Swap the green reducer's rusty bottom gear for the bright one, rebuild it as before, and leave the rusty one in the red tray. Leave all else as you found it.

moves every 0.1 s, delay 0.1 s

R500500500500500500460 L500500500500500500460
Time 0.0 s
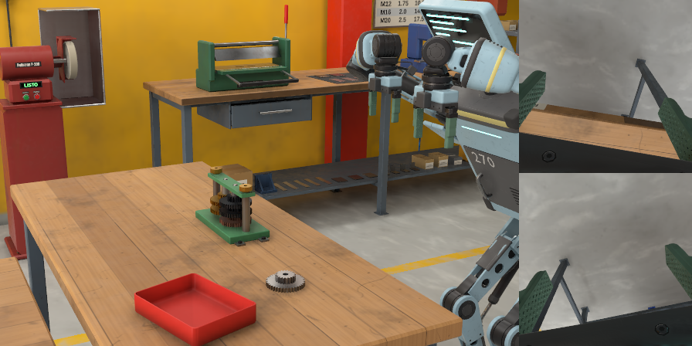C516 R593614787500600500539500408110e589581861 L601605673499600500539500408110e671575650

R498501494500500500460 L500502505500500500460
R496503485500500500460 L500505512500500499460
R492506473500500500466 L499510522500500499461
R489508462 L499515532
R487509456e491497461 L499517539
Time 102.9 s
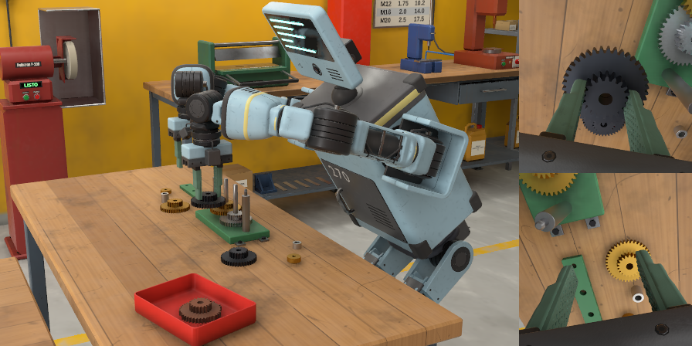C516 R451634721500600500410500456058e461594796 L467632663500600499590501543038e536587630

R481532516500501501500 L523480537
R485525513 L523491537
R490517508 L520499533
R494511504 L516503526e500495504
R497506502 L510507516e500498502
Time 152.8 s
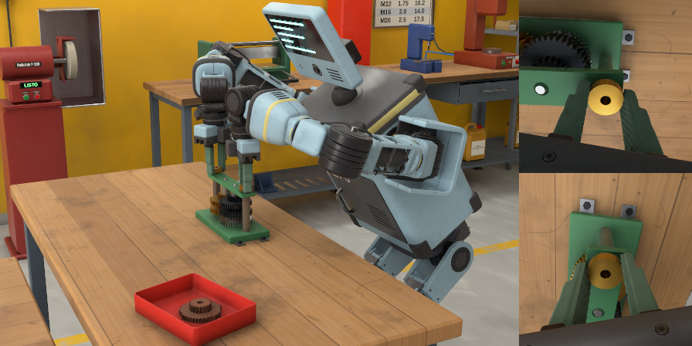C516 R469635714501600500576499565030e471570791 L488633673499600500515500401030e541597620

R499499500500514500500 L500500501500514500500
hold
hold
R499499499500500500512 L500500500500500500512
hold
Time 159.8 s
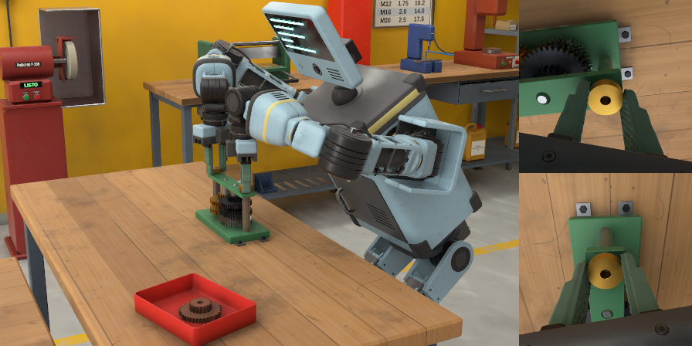C516 R469635714500600500584500554031e472569791 L488633673500600500502500400030e541598620

hold
hold
R499499499500500500511 L500500500500500500512
hold
R500500500
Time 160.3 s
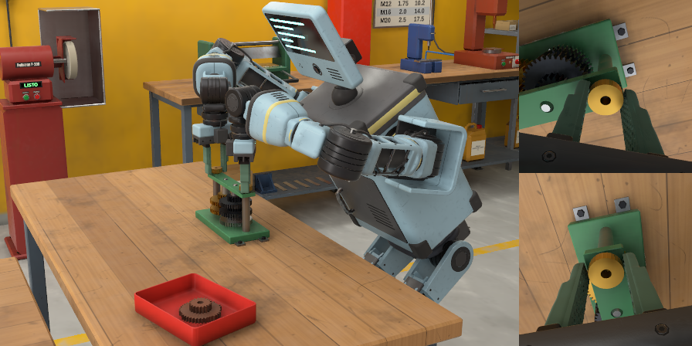C516 R469635714500600500589500546041e472568790 L488633673500600500493500400039e541598620

hold
R501500500500494500500 L500500501500495500500e502494500
R500500500500474500500e487522503 L500500500500475500500e504485499
R500500500500456500500e481531503 L500500499500455500500
R499501501500448500500 L499500500500447500500
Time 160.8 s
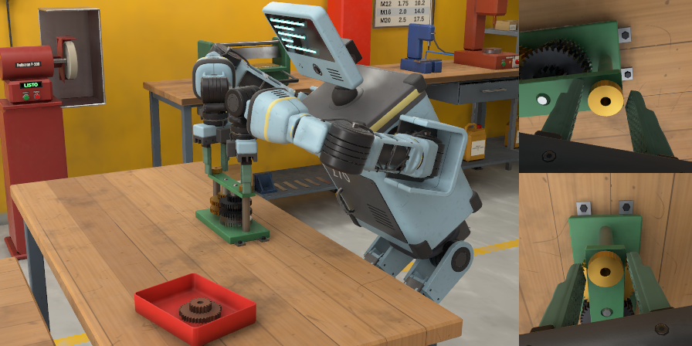C516 R469635714500600500574500568042e470572791 L488633673500600500519500402042e542595620

R500500500500446500500 L499500500500447500500e503490501
R501501500500446500500 L500500500500446500500
R500500500500447501500 L501500500500446500500
R500500500500446501500 L500500500499446500500e503490502
R500500500500446500500e497508499 L500500500499446500500
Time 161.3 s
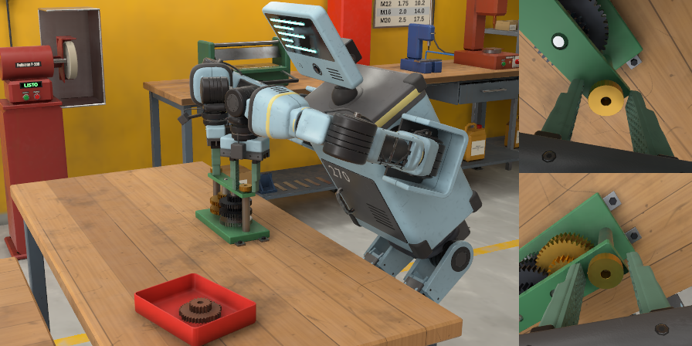C516 R469635714500600500481500598042e465581791 L488634673500600500594500465042e544590620

R500501500500446500500 L500499500500446500500
R500500500500446500500 L500500500500447500500
R500500500500448500500e498505500 L500500500499448500500
R499500500500449500500 L500500500499448500500
R500500500500447501500e498505499 L500500500500447500500
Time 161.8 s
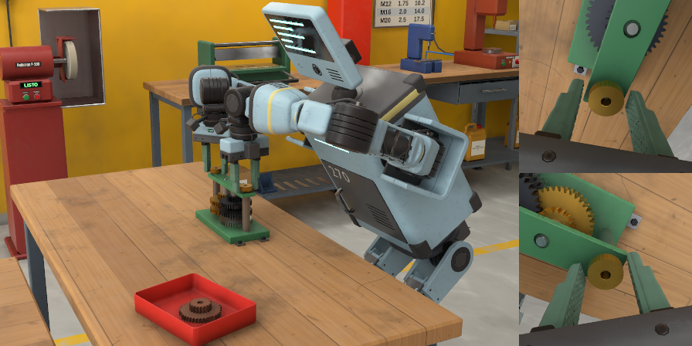C516 R469635714500600500407500536042e463586791 L488633673500600499580500561042e545585622

R500501500500447500500 L500500500500447500500
R500500500500446500500 L500499500499446500500
R500500500500446500500 L500500500499447500500
R500500500500446500500e498507499 L500500500499447500500
R500500500500446500500 L500500501500446500500
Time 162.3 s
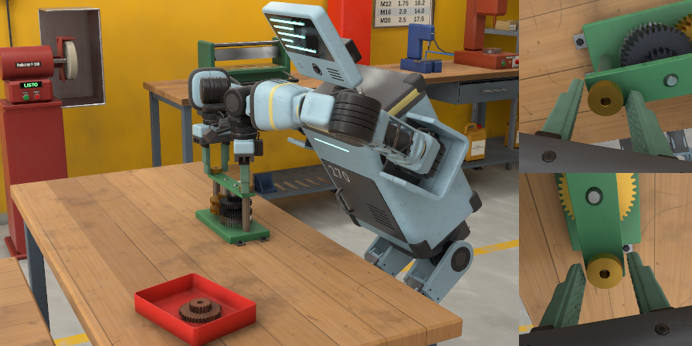C516 R469635714500600500420500440042e461591790 L488633673501600500491500600042e547580623

R500500500500447500500 L500500500500446500500e505487505
R500501500500447500500 L500500500499446500500
R500500500500446500500e499505498 L500500500499446500500
R500499500500446500500 L500500500499447500500
R501500500500446501500 L501500500500446500500
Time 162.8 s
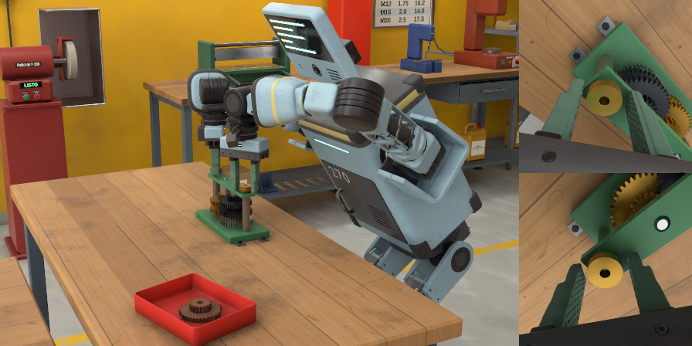C516 R469635714500600500509500400042e460595790 L488634673501600500410500544042e549573626

R500501500500446501500 L500499500500446500500e505484508
R500500500500446500500 L500500500499447500500
R500500500500450500500 L500500500499450500500
R500501500500469500500 L500500500500469500500
L500500500500489500500
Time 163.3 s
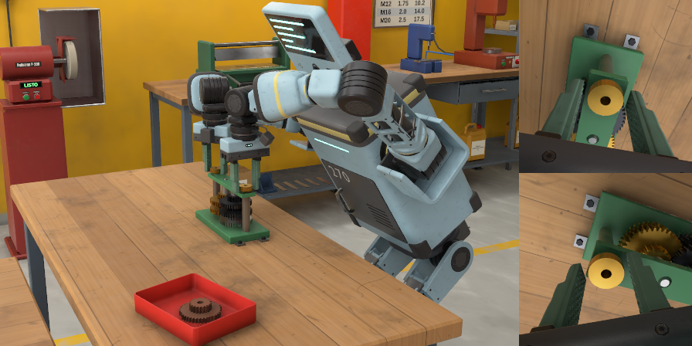C516 R469635714500600499587500450042e459599788 L488633673500600500412500452042e551566630

hold
R500500500500500500460 L500500500500501500460
R500500500500500500460 L500500500500501500460
R500500500500500500460 L500500500500500500462
hold
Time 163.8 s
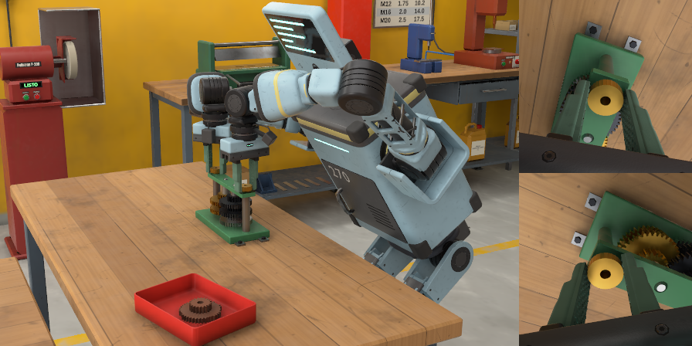C516 R469635714500600500589500454032e459600788 L488633673500600500414500449031e551565631

R500500500500504500500e501494502 L500500500500504500500
R500500500500523500500e504482505 L500500501500523500500e494520486
R500500500500543500500 L500500500501543500500e491532480
R500500500500552500500 L500500500501552500500
R500500500500554500500e503489500 L500500500501554500500
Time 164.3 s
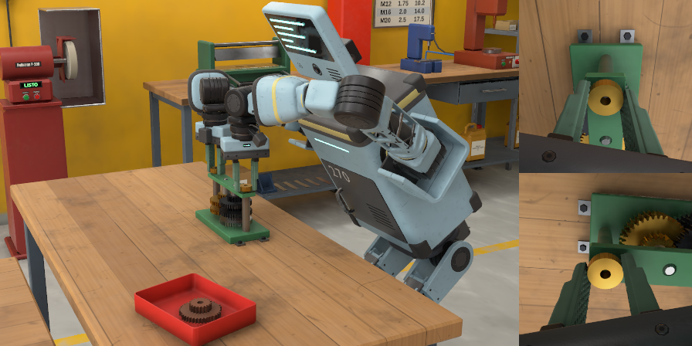C516 R469635714500600500561500421031e460595790 L488633673500600500401500490031e549572626

R500500500500554500500 L500500500501554500500
R500500500500554500500 L500500500501554500500
R500499500500554499500 L500500500500554500500
R500499500500554499500e503490501 L500500500500554500500
R500499500500554500500 L500500500501554500500
